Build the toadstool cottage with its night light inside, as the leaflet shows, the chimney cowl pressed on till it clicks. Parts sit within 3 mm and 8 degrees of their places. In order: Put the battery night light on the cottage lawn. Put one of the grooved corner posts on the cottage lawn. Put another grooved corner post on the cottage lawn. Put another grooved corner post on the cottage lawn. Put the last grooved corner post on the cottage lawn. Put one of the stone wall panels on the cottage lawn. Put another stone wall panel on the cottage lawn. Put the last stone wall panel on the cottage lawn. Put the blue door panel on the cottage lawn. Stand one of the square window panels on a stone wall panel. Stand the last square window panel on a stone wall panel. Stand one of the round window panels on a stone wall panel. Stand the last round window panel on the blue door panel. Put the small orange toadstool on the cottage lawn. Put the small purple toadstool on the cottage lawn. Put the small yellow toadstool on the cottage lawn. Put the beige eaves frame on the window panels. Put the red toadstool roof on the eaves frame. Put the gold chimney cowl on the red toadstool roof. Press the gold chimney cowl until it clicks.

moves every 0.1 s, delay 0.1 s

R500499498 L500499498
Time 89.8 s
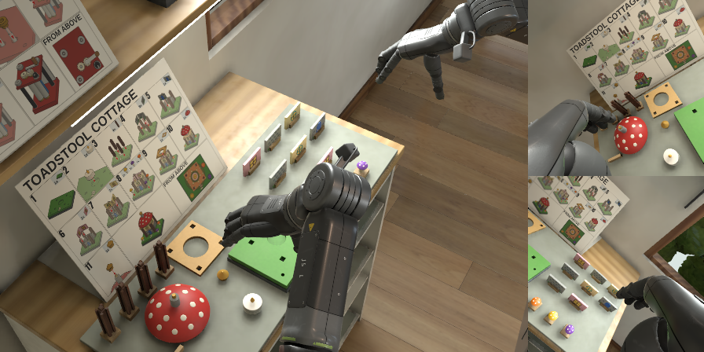C549 R569712490500600500410500543096t515488623i521606624m504606625r487607622l472604602e651705510 L502720404500600500590500457096t515512623i521394624m504394625r487393622l472396602e513701320

hold
Li501500500r500511501l500502501
Li502500500m501500500r500542494l502524507
L501499499m502500500r502564467l506554496
Li502500500r503551448l507561468
Lr502524456l505539455
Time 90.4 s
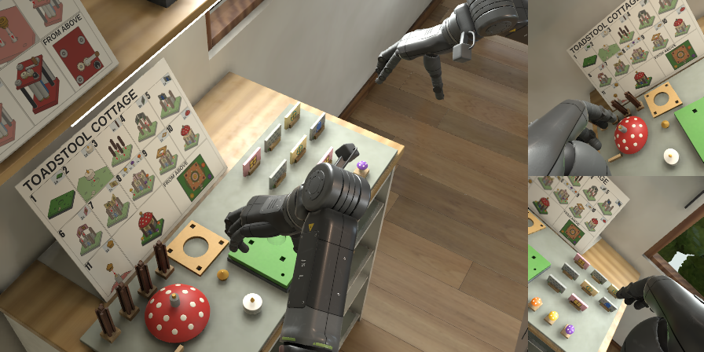C549 R569712490500600500410500543096t515488623i521606624m504606625r487607622l472604602e651705510 L502720404500600500590500457096t515512623i523395624m505394625r488450603l476437606e513701320

Lr501504479l501511465
Ll500499483
Lr500500498
Lr500499496l501500497
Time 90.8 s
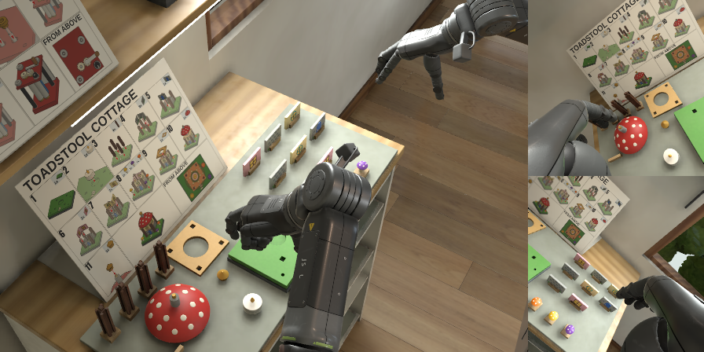C549 R569712490500600500410500543096t515488623i521606624m504606625r487607622l472604602e651705510 L502720404500600500590500457096t515512623i524395624m506394625r490461570l478461562e513701320

Ri501500500r500489501l500498501 Lr500499496
R501498499i502500500m501500500r500458494l502476507 Lr500500498
Rm502500500r502437467l506446496 Lr500500499
Rm502500500r503449447l507439468
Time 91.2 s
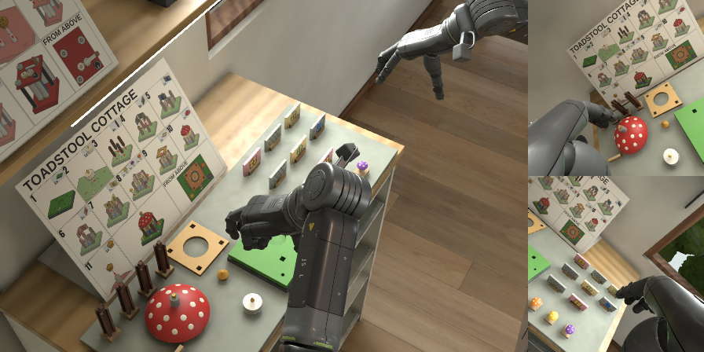C549 R569712490500600500410500543096t515488623i522605624m504606625r487578620l473590608e652705510 L502720404500600500590500457096t515512623i524395624m506394625r490460567l479461560e513701320

Ri501500500r502476456l505461455
Rr501496479l501489465
Rl500501483
Rr500500498 Li500502500
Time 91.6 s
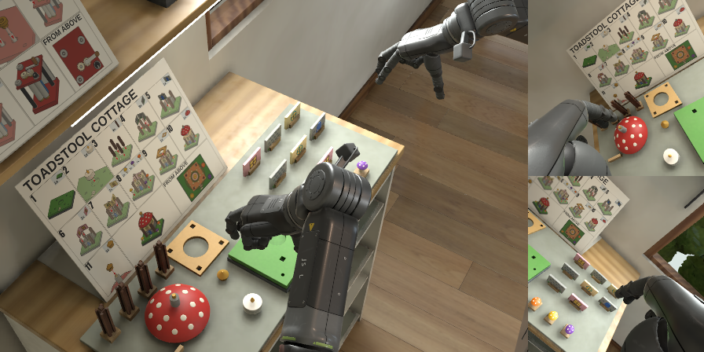C549 R569712490500600500410500543096t515488623i524605624m506606625r490539570l478539564e652705510 L502720404500600500590500457096t515512623i524395624m506394625r490460566l479461560e513701320

Rr500501496l501500497 L500502494501503501500t500494501i500509501m500506500
L499506488502509502500t500489501i500514501m500512500
R500499498r500500498 L499510481504514502500t500489501i500514501m500512500
Rr500500499 L498512476505517502500t500488500i500512500m500512500
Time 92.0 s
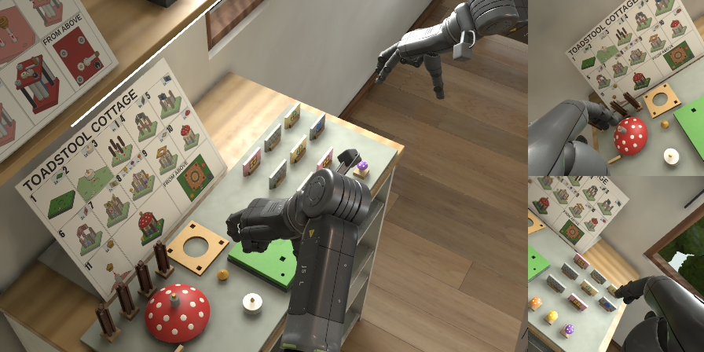C549 R569712491500600500410500543096t515488623i524605624m506606625r490540567l479539560e652705510 L502721402499600501588501453090t515506624i524404625m506400625r490460566l479461560e514702317

L498513475505518502500t500487500i500511500m500512500
L499513476505519503500t500487500i500511500m500512500
L499514476505519503500t500487500i500512500m500512500
L499514476505519503500t500489500i500505500m500512500
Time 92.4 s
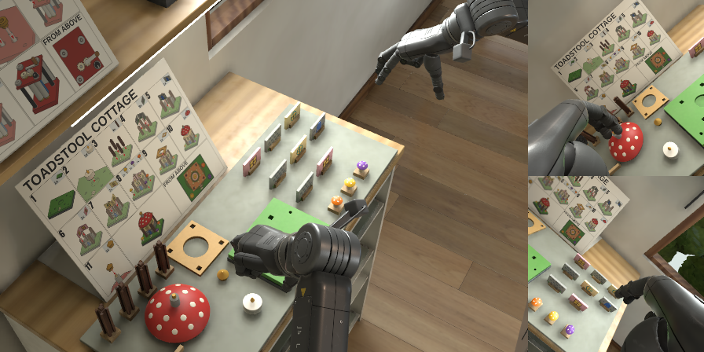C549 R569712490500600500410500543096t515488623i524605624m506606625r490540566l479539560e652705510 L501727392496600509571509430056t515489624i524421626m506417625r490460566l479461560e520711295

L499513476505518502500t500492500i500505500m500505500
L498513476505518502500t500498500m500505500
L498514476505519503500t500498500
L498514476505519503500t500494499i499505499m500505499r500500499l500500499
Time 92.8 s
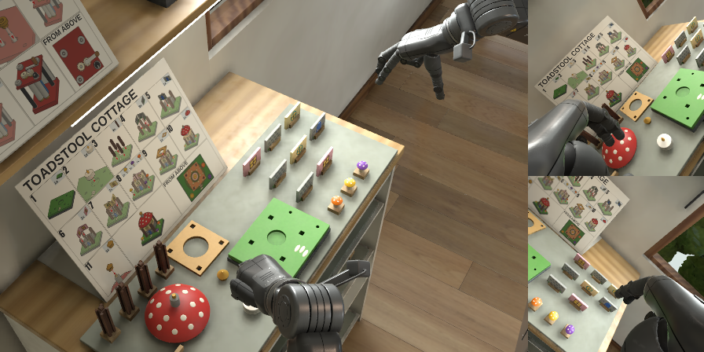C549 R569712490500600500410500543096t515488623i524605624m506606625r490540566l479539560e652705510 L500733383496598517550517415039t515481624i524427626m506426625r490460566l479461560e529715279

L498513476505519503500t500498500i500500499m500501500
L497514476504519503500i500499500
L497514476504519503500
L498514477505519503500l500500501
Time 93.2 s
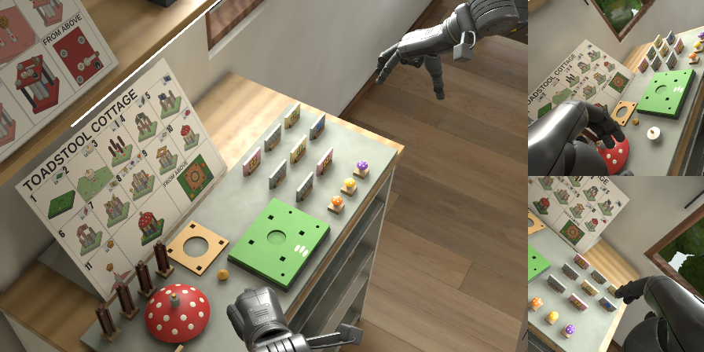C549 R569712490500600500410500543096t515488623i524605624m506606625r490540566l479539560e652705510 L500739374497597524525524406035t515478624i524428625m506428625r490460566l479461559e538716270

L498513479505517502500
L498511481504515502500
L498507487503511502500
hold
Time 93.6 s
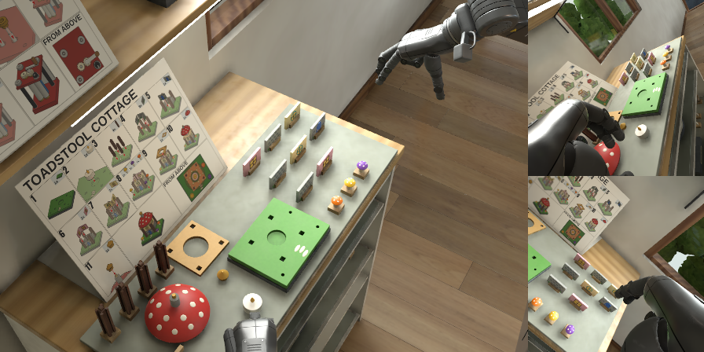C549 R569712490500600500410500543096t515488623i524605624m506606625r490540566l479539560e652705510 L499744365500595531502531405036t515478624i524427625m506428625r490460566l479461560e542717266

hold
hold
hold
R500500499
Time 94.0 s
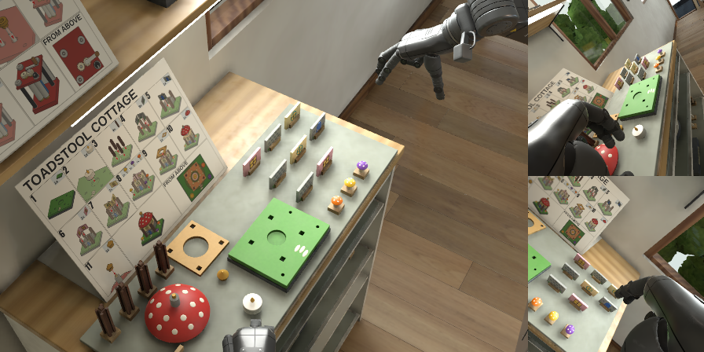C549 R569712490500600500410500543096t515488623i524605624m506606625r490540566l479539560e652705510 L499744365500595532500532405036t515478624i524427625m506428625r490460566l479461560e542717266

R500501497498499500500
R501503495496498500500
R501504493495496500500
R501506491493495500500
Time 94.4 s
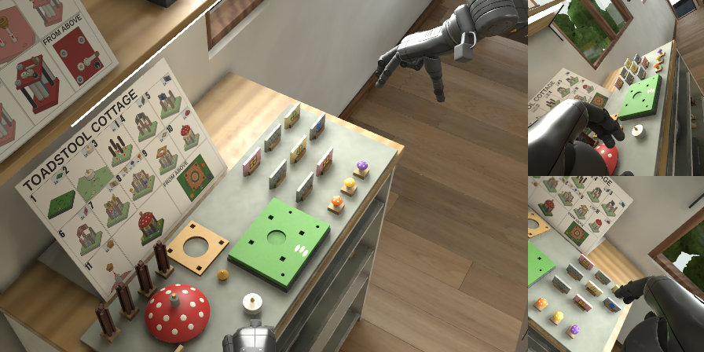C549 R570713488500600496408502540096t515488623i524605624m506606625r490540566l479539560e653705510 L499744365500595532500532405036t515478624i524427625m506428625r490460566l479461560e542717266

R501506488491495500500
R502507485489494500500
R503506482486493500500
R503505480484493500500
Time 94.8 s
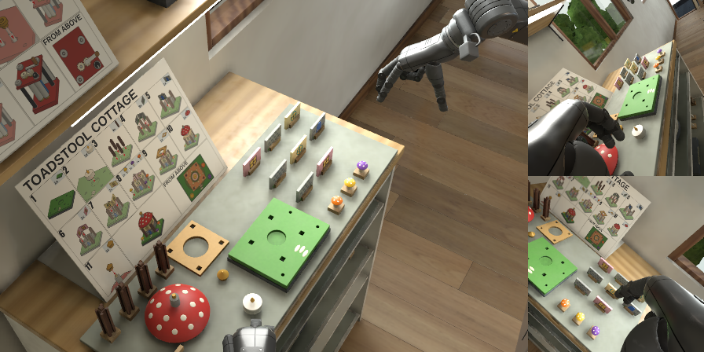C549 R570716481501598480405507531096t515488623i524605624m506606625r490540566l479539560e656706509 L499744365500595532500532405036t515478624i524427625m506428625r490460566l479461560e542717266

R503503479482494501500
R503501477480494502500
R504497476478495503500
R503492475476496504500
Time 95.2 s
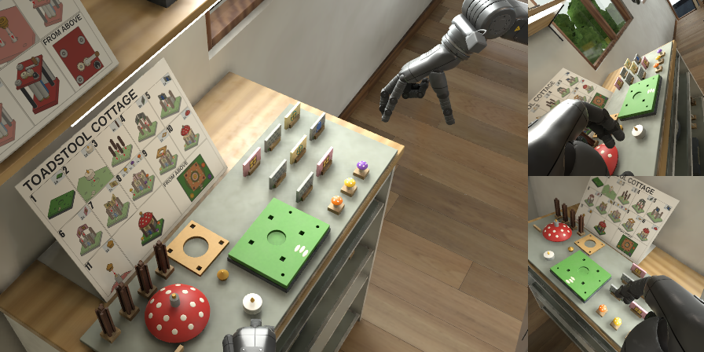C549 R572717471502589455403512520096t515488623i524605624m506606625r490540566l479539560e662707508 L499744365500595532500532405036t515478624i524427625m506428625r490460566l479461560e542717266

R502487475473498505500
R500481476471499505500
R498475477468501505500
R496470479467502504500
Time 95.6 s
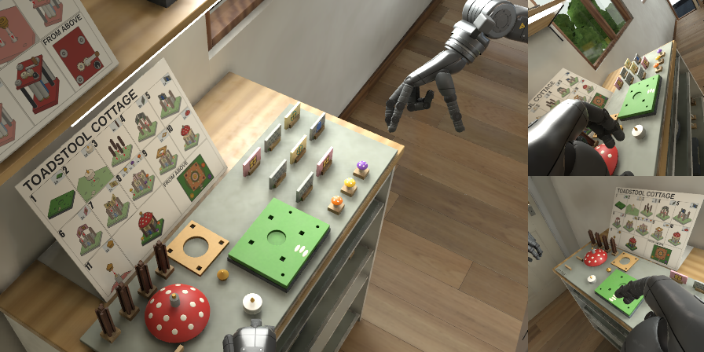C549 R572710461499569428402513514096t515488623i524605624m506606625r490540566l479539560e667706507 L499744365500595532500532405036t515478624i524427625m506428625r490460566l479461560e542717266

R494464482464504503500
R492460487463505503500
R490458495461507501500
R488457503460509499500
